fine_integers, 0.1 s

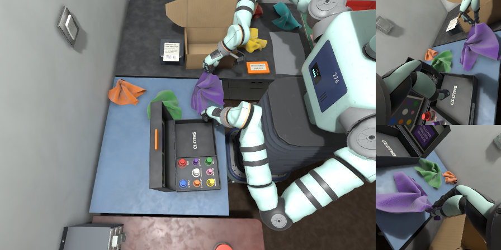R 421 -204 112, 0 0 -100, 97 24 0, 0, tips 11 30 107, 18 41 105, 3 41 106. L 431 69 173, 0 0 -100, -82 58 0, 30, tips 13 -18 104, 17 -60 105, 4 -60 106. Base. Camera 539 379 870, -2 -39 -92, -100 1 2
42062,-20414,11195,19372,24683,-24,0,1145,2989,10651,1768,4077,10507,332,4062,10598,43053,6931,17254,-14456,27868,18,2972,1275,-1801,10440,1737,-6030,10525,360,-6036,10551,0,0,0

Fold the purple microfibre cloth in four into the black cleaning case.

42132,-20285,11443,19370,24684,-22,0,1621,6630,8985,1564,2217,9571,451,2895,9913,43048,6921,17244,-14460,27871,13,2939,1290,-1792,10441,1734,-6024,10527,362,-6042,10547,0,-7,-1
